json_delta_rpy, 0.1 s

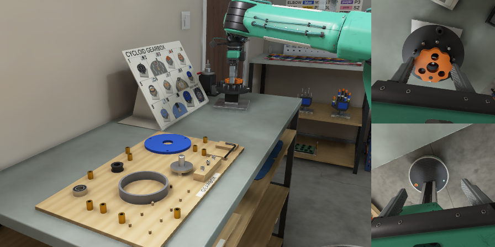R 347 -140 377, 0 1 -100, 0 -100 -1, 110. L 674 -73 119, 0 0 -100, 39 -92 0, 74. Base. Camera -23 1126 403, 59 -74 -33, -78 -62 0

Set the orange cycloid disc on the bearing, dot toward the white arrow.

{"left": {"position": {"x": 0.3, "y": -0.1, "z": -2.2}, "grip": 0.58}}
